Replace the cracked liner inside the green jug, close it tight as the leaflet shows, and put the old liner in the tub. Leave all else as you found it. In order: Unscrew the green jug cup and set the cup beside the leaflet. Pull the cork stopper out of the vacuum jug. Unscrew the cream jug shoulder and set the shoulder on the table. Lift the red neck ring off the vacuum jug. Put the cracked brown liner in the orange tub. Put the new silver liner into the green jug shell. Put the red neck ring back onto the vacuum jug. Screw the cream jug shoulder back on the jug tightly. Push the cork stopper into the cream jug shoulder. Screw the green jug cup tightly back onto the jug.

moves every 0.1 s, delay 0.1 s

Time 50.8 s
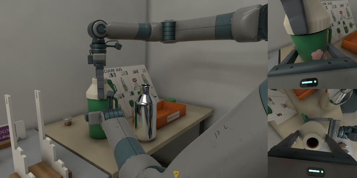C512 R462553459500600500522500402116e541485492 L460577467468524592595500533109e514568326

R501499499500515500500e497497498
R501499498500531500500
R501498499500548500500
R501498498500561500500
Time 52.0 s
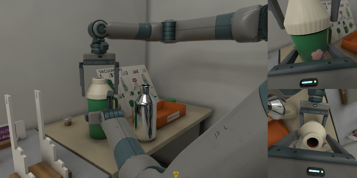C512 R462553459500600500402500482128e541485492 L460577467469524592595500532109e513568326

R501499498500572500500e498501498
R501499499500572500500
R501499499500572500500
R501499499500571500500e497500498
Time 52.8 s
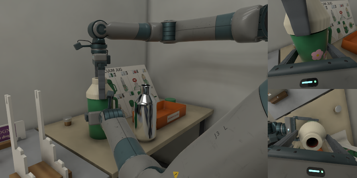C512 R462553459500600500483500599128e541485492 L460577467469524592595500532109e513568326

R501499498500535500500
hold
hold
hold
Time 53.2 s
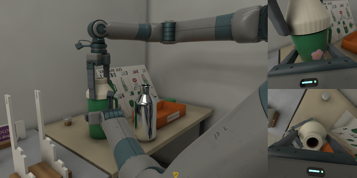C512 R462553459500600500529500596128e541486492 L460577467469524592595500532109e513568326

hold
hold
R501499499500500500460
R501499499500500500460
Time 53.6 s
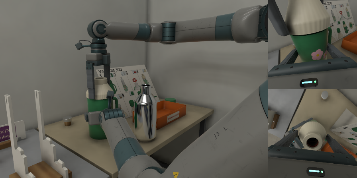C512 R462553459500600500531500595127e541486492 L460577467469524592595500532109e513568326

R501499498500500500460
R501499498500498500490e498499498
R501499498500488500490e497496498
R501499498500474500490
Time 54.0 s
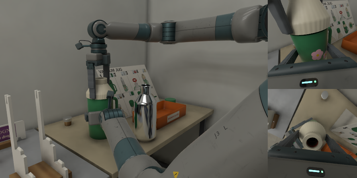C512 R462553459500600501530500595115e541486492 L460577467469524592595500532109e513568326

R501499499500456500500
R500499499500442500500
R500499499500432500500
R501499498500428500500e497499498
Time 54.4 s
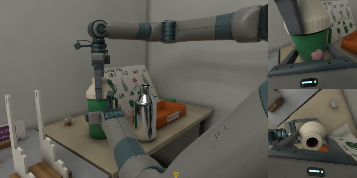C512 R462553459500600500483500599115e541485492 L460577467468524592595500533109e513568326

R501499498500427500500
R501499498500427500500
R501499499500427500500
R501499499500427500500e497500498
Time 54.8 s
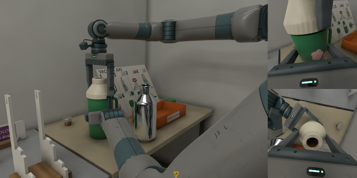C512 R462553459500600500418500557115e541484492 L460577467468524592595500533109e513568326

R501499499500427500500
R501499498501426500500
R501499498501426500500
R501499498501426500500e497498498
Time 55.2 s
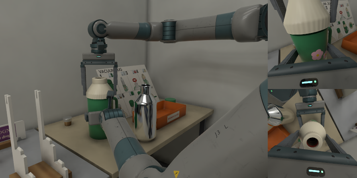C512 R462553459500600500402500480115e541484492 L460577467468524592595500533109e513567326

R500499499501427500500
R500499499501427500500
R500499499501427500500
R501499499501428500500e497499498
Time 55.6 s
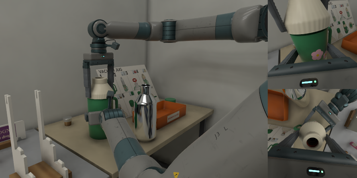C512 R462553459500600500447500415115e541484492 L460577467468524592595500532109e513568326

R501499499501436500500 Le497494501
R501499499501448500500
R501499499501466500500
hold
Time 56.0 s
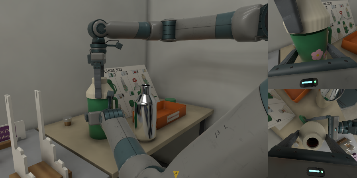C512 R462553459500600500511500401115e541483492 L460577467468524592595500532109e513567326

hold
hold
hold
hold
R500499499501500500513
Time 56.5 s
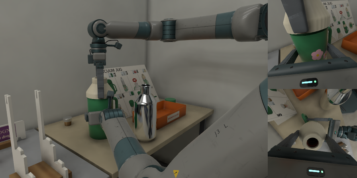C512 R462553459500600500521500402115e541483492 L460577467468524592595500533109e513567326

R500499499501503500500
R500499499501515500500
R501498499500531500500
R501498499500548500500
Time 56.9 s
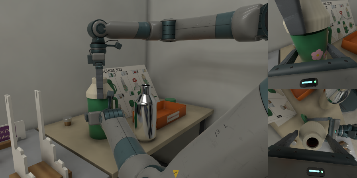C512 R462553459500600500513500401128e541483492 L460577467468524592595500532109e513567326

R501499499500561500500
R501499498500568500500e497501498
R500499498500570501500
R500499498501571501500
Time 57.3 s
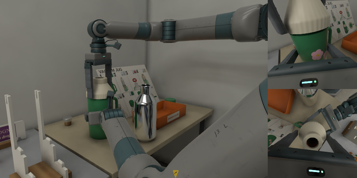C512 R462553459500600500451500413128e541484492 L460577467468524592595500532109e513567326

R501498499501571500500
R501499499500572500500e497500498
R501499499500572500500
R501499499500572500500
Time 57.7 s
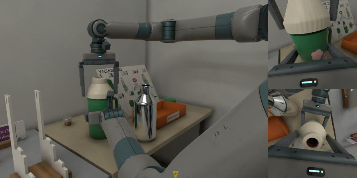C512 R462553459500600500404500473128e541484492 L460577467469524592595500532109e513568326

R501498499500572500500
R501498499500572500500
R500499499500572500500e498501498
R500499499500571500500
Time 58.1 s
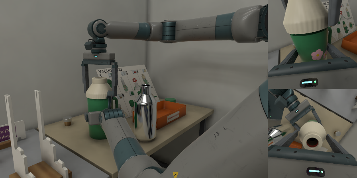C512 R462553459500600500413500550128e541485492 L460577467469524592595500532109e513568326

R501499498500571500500
R501499498500571500500
R501499498500570500500e498502498
R501499499500563500500
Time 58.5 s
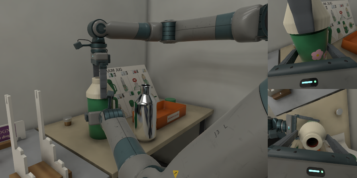C512 R462553459500600500473500596128e541485492 L460577467469524592595500532109e513567326

R501499499500553500500
R501499499500535500500
hold
hold
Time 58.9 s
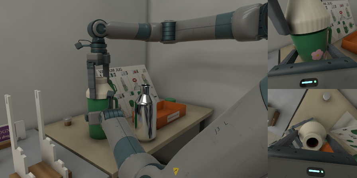C512 R462553459500600500528500596128e541485492 L460577467469524592595500532109e513566326

hold
hold
hold
R501499499500500500460
R501499499500500500460
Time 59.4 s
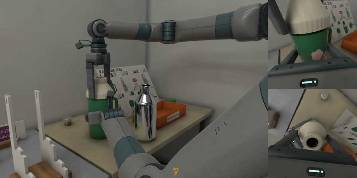C512 R462553459500600500531500595128e541485492 L460577467469524592595500532109e513566326

R501499499500500500460
R500499498500498500490
R500499498500488500490
R500499498500474500490e499497499
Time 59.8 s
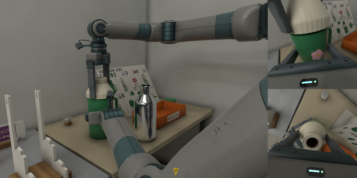C512 R462553459500600500530500595115e541485492 L460577467469524592595500532109e513566326

R501499498500456500500
R501499498500442500500
R501499498500433500500
R501499499500429500500e499499499
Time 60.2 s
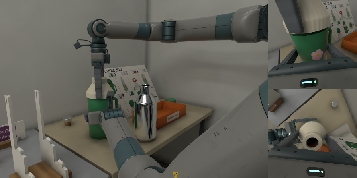C512 R462553459500600500483500599115e541485492 L460577467468524592595500532109e513568326

R501499498500427500500
R501499498500427500500
R500499498500426500500
R500499499500426500500e497499498
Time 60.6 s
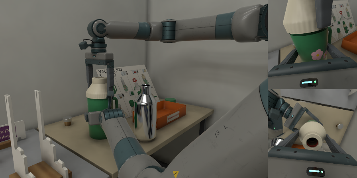C512 R462552459500600500418500557115e541484492 L460577467468524592595500532109e513567326

R500499498500426500500
R501499498500427500500
R501499498500427500500
R501499499500427500500e497500498
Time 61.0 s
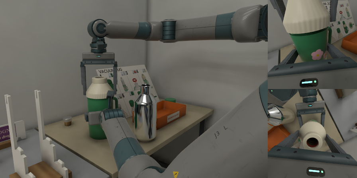C512 R462552459500600500402500480115e541484492 L460577467468524592595500532109e513568326

R501499499500426500500
R501499498500426500500
R501499498500426500500
R501499498500428500500e497499498
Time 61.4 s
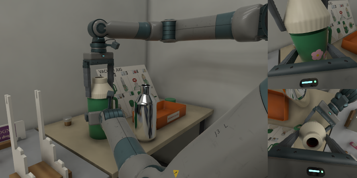C512 R462552459500600500447500415115e541484492 L460577467468524592595500532109e513567326

R501499498500437500500
R501498498500449500500
R500497499500467500500
R500496499500482500500
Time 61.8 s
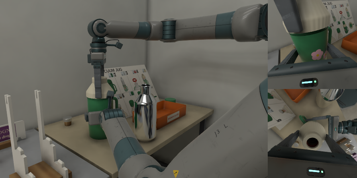C512 R462552459500600500511500401115e541483492 L460577467469524592595500532109e513567326

hold
hold
hold
R501498499
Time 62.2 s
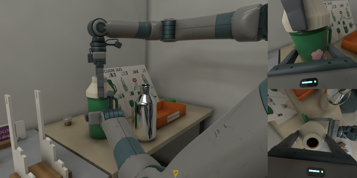C512 R462552459500600500521500402115e541483492 L460577467469524592595500532109e513567326

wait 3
R501490499
R501481499
R501471499
R501464498
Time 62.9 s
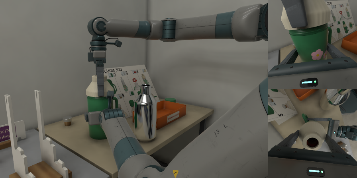C512 R462550459500600500521500402115e541482492 L460577467469524592595500532109e513567326

R501459498
R499456498500503500500e496476495
R494458498500516500500
R487463498500530500500
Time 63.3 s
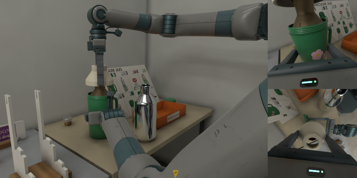C512 R462538459500600500521500402115e541477492 L460577467469524592595500532109e513567326

R480471499501545499500
R474477499501553500500
R472482500501558500500
R472485501501560501500e476491475
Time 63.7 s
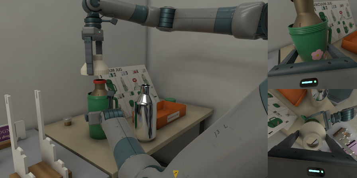C512 R457528459500600500480500402115e536471487 L460577467469524592595500532109e513567326

R474489503501561501500e479490476
R475491504501561501500
R476493506501561501500
R477495508500561501500
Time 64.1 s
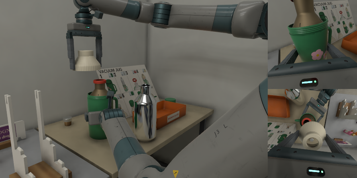C512 R448524460500600500424500435115e530468480 L460577467469524592595500532109e513567326

R479498511500561501500
R481500513500561500500e483500476
R485503515501561500500e484499478
R488506516501561500500
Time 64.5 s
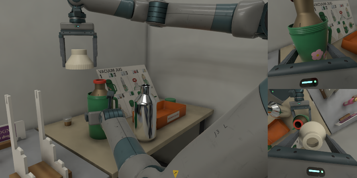C512 R440524463500600500400500497115e525468473 L460577467469524592595500532109e513567326

R492509516501561501500
R496511517501562501500
R499513516501562500500
R502514516500561500500
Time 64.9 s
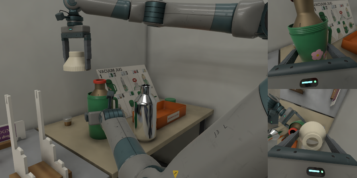C512 R437526469500600500420500560115e522468470 L460577467469524592595500532109e513567326

R503516514500561500500e498509499
R504516514500561501500e500507503
R505516513500561501500
R506517513500561500500
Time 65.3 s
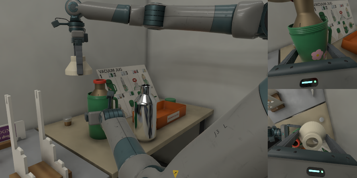C512 R437531474500600500475500597115e522471471 L460577467469524592595500532109e513567326

R507518511500561500500
R507519511500561500500
R508520510500561500500
R508521511500561500500e504512505
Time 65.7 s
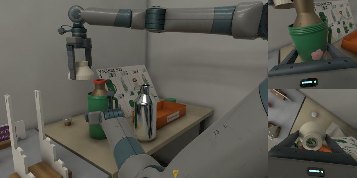C512 R438537478500600500541500591115e524474473 L460577467469524592595500532109e513567326

R508522510500561500500e505511505
R508523510500561500500e503511504
R509525510500562500500
R509527510500562501500
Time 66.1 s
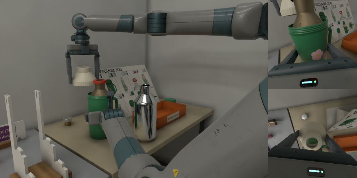C512 R440545482500600500589500546115e526477476 L460577467469524592595500532109e513567326

R510531509500561501500
R510536510500558500500
R511545510500545500500e505525504
R511554510500529500500e502529501
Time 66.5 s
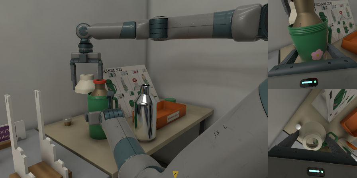C512 R443555486500600500598500480115e529483480 L460577467469524592595500532109e513567326

R511563509e503533500
R510568509501506500500
R508564506
R505553503
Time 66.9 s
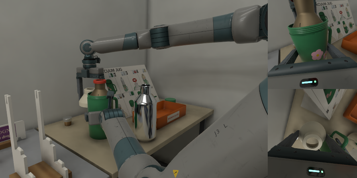C512 R446574489500600500590500457115e530492481 L460577467469524592595500532109e513567326

R504538500
R502525499
R502514499500500501500
hold
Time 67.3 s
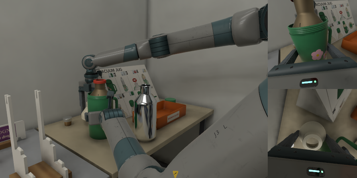C512 R447589490500600500590500456115e530501479 L460577467469524592595500532109e513567326

hold
hold
hold
R500505498
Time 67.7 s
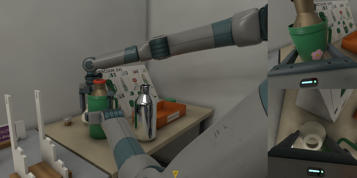C512 R447591491500600500590500456115e530502479 L460577467469524592595500532109e513567326

R500511497
R501514497
R501513498
R502511499
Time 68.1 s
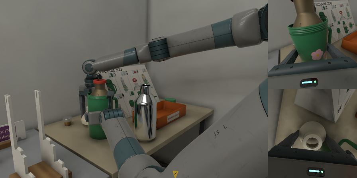C512 R447594490500600500590500456115e529504477 L460577467469524592595500532109e513567326

R501510498
R501506498
hold
hold
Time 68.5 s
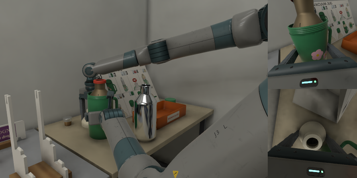C512 R447598490500600500590500456115e528507475 L460577467469524592595500532109e513567326

hold
R502499499500501500513
hold
hold
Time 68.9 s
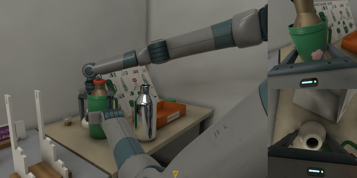C512 R447598490500600500590500455128e528507475 L460577467469524592595500532109e513567326

hold
R501491499
R501479499
R500462498501494501495e506477512
R500445495503485504500e513466524
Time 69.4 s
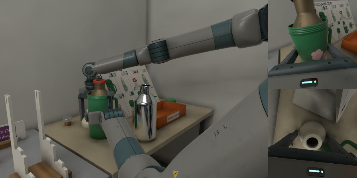C512 R447596490500600500589500455128e529506476 L460577467469524592595500532109e513567326

R499433490505474507493e521459531
R499427485507463510500e526458534
R499427479510455511491e528459531
R501428473513448511500
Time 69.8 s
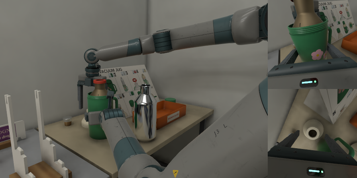C512 R446577488493600504597508477116e535494486 L460577467469524592595500532109e513567326

R504430469516445511491
R507432466519444511500
R512434464521444511491e529466520
R518436461523446510500
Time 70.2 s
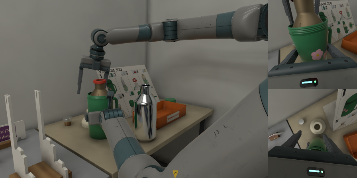C512 R447555480476596511592519536098e545481495 L460577467469524592595500532109e513567326

R525440460523450509493
R531446459523455507500
R533456462520463505500
R531470467516473504500
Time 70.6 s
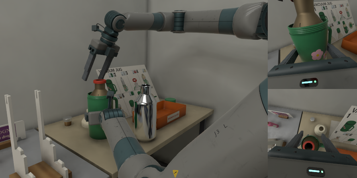C512 R453536468457589516555512583082e555471501 L460577467469524592595500532109e513567326

R524483475510483502500
R514493484
R507497492
Re499497499
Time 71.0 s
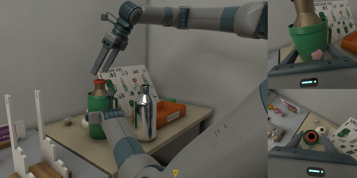C512 R462529459450585517533500594082e560468503 L460577467469524592595500532109e513567326

hold
hold
hold
hold
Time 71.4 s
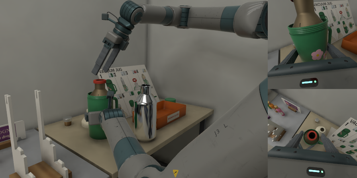C512 R462529459450585517532500595082e560467503 L460577467469524592595500532109e513567326

R499506500
R497513501500500500497
R497519501
R497520500500499501492
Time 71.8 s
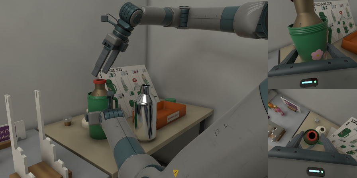C512 R462531459450585517532500595079e560468503 L460577467469524592595500532109e513567326

R499518499
R500514499
R500508499
hold
